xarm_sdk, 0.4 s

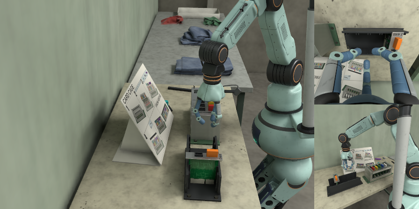R 312 368 1063, -2 -1 -100, 50 87 -1, 30, tips 0 -23 146, 20 12 146, -20 12 147. Base. Camera 408 1546 1668, 7 -90 -42, -100 -8 1
arm.set_servo_cartesian([312.0, 368.3, 1062.6, -179.2, -0.7, 150.1])
arm.set_gripper_position(182)
arm.move_thumb(0.0, -22.9, 146.3)
arm.move_index(20.1, 11.6, 146.4)
arm.move_middle(-20.3, 12.0, 146.8)
base.move(0.0, 0.0, 0.0)

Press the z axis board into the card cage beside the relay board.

arm.set_servo_cartesian([315.7, 465.0, 1050.6, -180.0, 0.3, 149.8])
arm.set_gripper_position(183)
arm.move_thumb(0.0, -22.5, 145.9)
arm.move_index(19.4, 11.5, 146.9)
arm.move_middle(-20.6, 12.1, 146.9)
base.move(0.1, 0.0, 0.0)
